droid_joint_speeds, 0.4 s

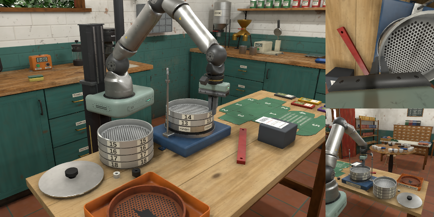R joints -8 35 -19 96 14 51 74, 580 -51 138, -1 0 -100, -100 -1 1, 4. Torso joints 519. Base. Camera 961 -1010 512, -51 79 -34, 84 54 0

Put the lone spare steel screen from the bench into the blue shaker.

[0.00, 0.00, 0.00, 0.01, 0.01, -0.03, -0.01, 0.71, 0.000, 0.000, 0.000, 0.000]
